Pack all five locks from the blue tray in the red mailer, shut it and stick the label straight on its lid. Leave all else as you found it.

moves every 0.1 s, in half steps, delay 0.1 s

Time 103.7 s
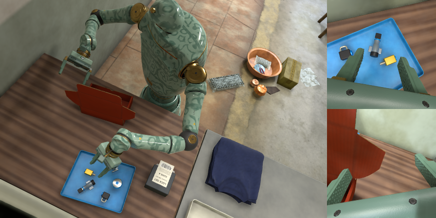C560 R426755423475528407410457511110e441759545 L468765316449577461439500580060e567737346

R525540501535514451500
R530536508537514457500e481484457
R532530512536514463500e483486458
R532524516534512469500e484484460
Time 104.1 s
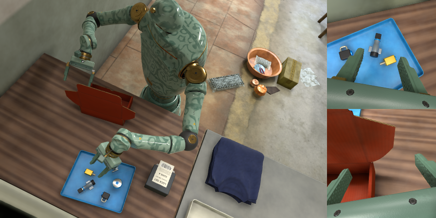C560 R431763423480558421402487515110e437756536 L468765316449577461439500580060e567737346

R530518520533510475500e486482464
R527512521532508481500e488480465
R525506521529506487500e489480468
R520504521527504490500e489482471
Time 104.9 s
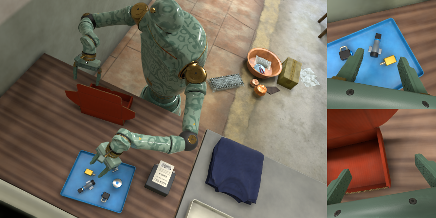C560 R440767431489586451403502524110e433749523 L468765316449577461439500580060e567737346

R506498510512502500500e495490488
R503498506507502500500e498492492
R504498505504500500500
hold
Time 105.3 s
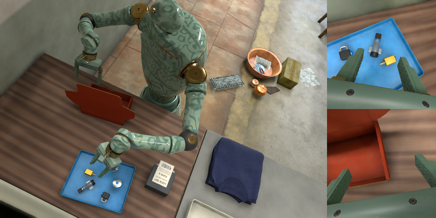C560 R441767433489590457403500526110e432747520 L468765316449577461439500580060e567737346

hold
R499512497495500501497
R499528495489500503500
R498546492482500503497
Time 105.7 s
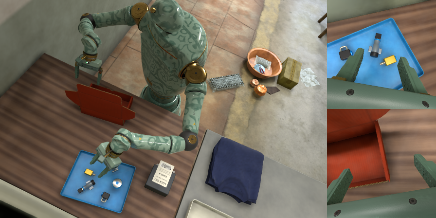C560 R441768432488589455403500526107e432748521 L469765316449577461439500580060e567737346

R495560488476500505500
R496568484478502506497
R496566479483502506500
R497558477489500503497
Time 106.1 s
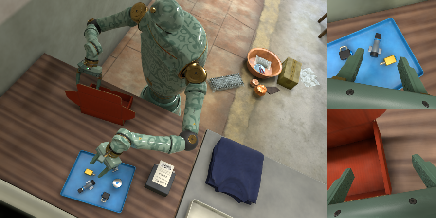C560 R440781429485581443403500526101e439762527 L468765316449577461439500580060e567737346

R494548478495500501500e525538496
R497536482497500501497
R498528487
R499514495500500500497
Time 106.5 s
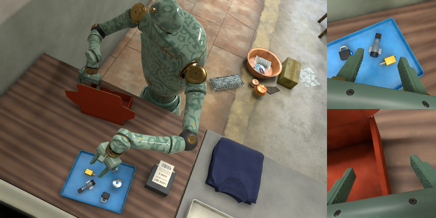C560 R439791425484579441403500526095e444770527 L468765316449577461439500580060e567737346

hold
R500498500500500500497
hold
R502500501500500500497
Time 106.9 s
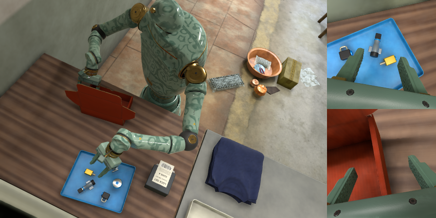C560 R439792424484579441403500526089e445771526 L468765316449577461439500580060e567737346

R502500501
R502498501500500500497
R500498500
R500498500500500500497
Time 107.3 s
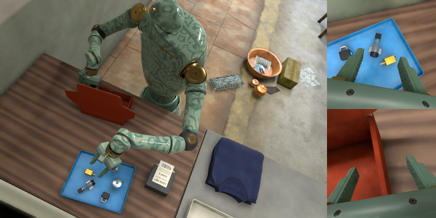C560 R439792424484579441403500526083e445771526 L469765316449577461439500580060e567737346

hold
R502500501500500500497
hold
R502500501500500500497
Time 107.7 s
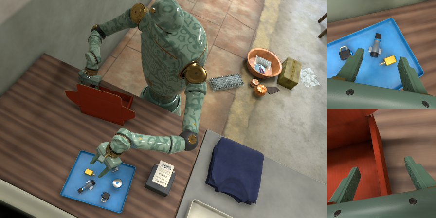C560 R439792424485579441403501526077e445771526 L469765316449577461439500580060e567737346

R500498500
R500498500500500500497
hold
R501500503499500502497
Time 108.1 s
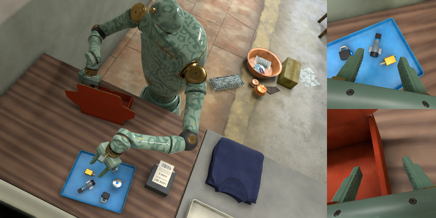C560 R439792424485579441403501526071e445771526 L468765316449577461439500580060e567737346

hold
R500498500500500500497
hold
R500498500500500500497
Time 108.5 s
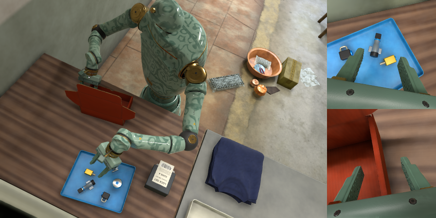C560 R439792424484579440403500526065e445771526 L469765316449577461439500580060e567737346

hold
R502500501500500500497
R502500501
R502500501500500500497
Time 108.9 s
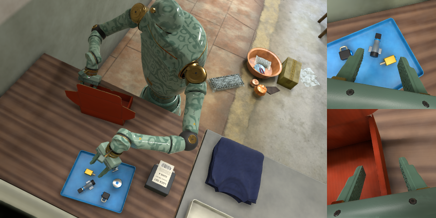C560 R439792424484579440403500526059e445771526 L468765316449577461439500580060e567737346

hold
R500498500500500500497
hold
R502498501500500500497
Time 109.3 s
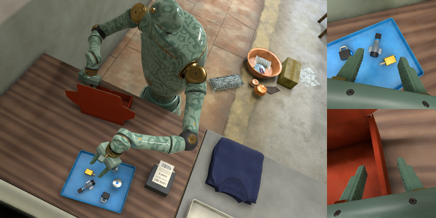C560 R439792424484579440403500526053e445771526 L469765316449577461439500580060e567737346

hold
R502500501500500500497
R500500500
R500500500500500500497
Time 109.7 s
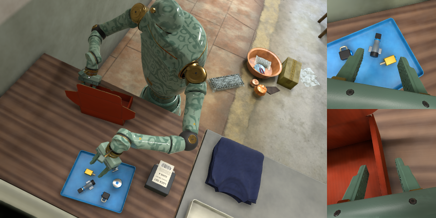C560 R439792424484579441403500526047e445771526 L469765316449577461439500580060e567737346

hold
R502498501500500500497
hold
R500498500500500500497
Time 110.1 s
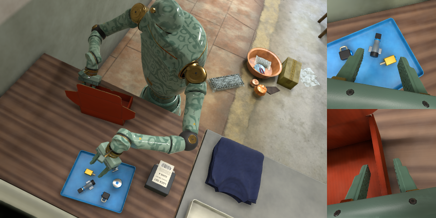C560 R439792424484579441403500526041e445771526 L468765316449577461439500580060e567737346

hold
R500498500500500500497
hold
R501500503500500500497
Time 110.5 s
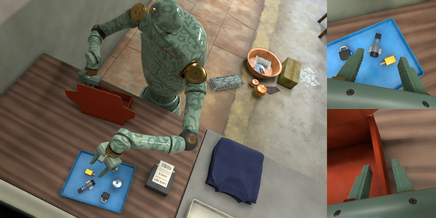C560 R439792424484579441403500526035e445771526 L468765316449577461439500580060e567737346

hold
R502500501500500500497
R500498500
R500498500500500500497
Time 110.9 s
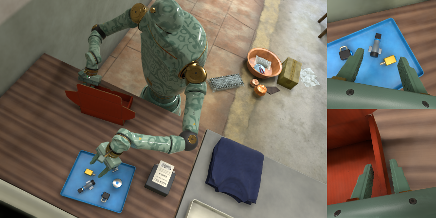C560 R439792424485579441403500526029e445771526 L468765316449577461439500580060e567737346

hold
R502500501500500500497
hold
R502498501499500502497
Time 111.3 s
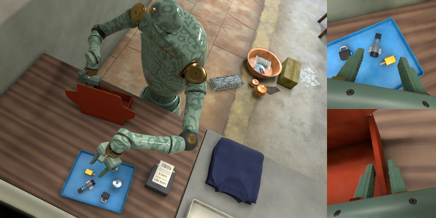C560 R439792424485579441403500526023e445770526 L468765316449577461439500580060e567737346

R500498500
R500500500500500500497
hold
R502498501500500500497
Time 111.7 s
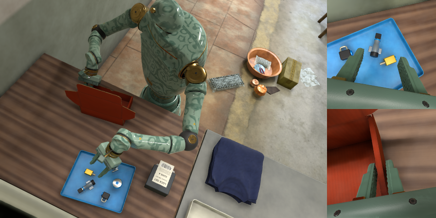C560 R439793424484579441403500526017e445771526 L469765316449577461439500580060e567737346

hold
R499498502500500500497
hold
R500500500500500500497
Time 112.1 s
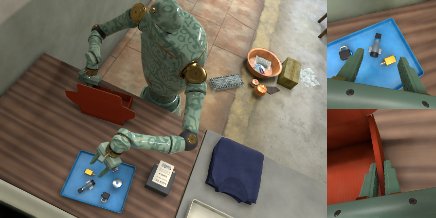C560 R439792424484579441403500526011e445771526 L469765316449577461439500580060e567737346

hold
R500500500500502500500
R492498502500512500500
R481498505500522500500
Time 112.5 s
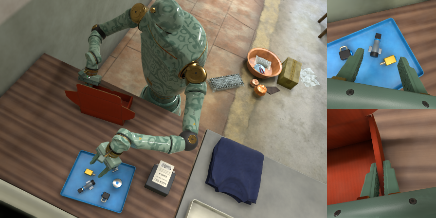C560 R439792424483579441404500527009e445771526 L469765316449577461439500580060e567737346

R471498506500532500500
R466498506500536500500
R466498503500540500500
R468498502500540500500
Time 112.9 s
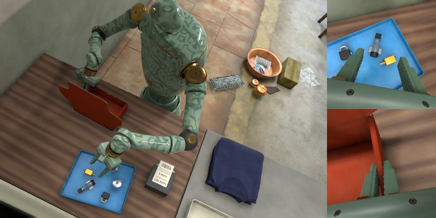C560 R433792426470579446413500549009e445771524 L469765316449577461439500580060e567737346

R472498500500540500500
R476498498500540500500
R481498496500540500500
R488498497500536500500
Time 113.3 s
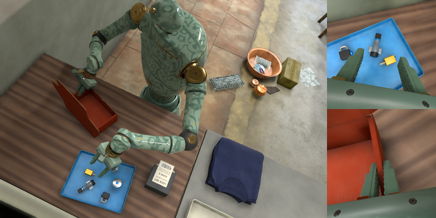C560 R427792425455579458432500573009e447774517 L468765316449577461439500580060e567737346

R493498500500522500500
hold
hold
R502500501
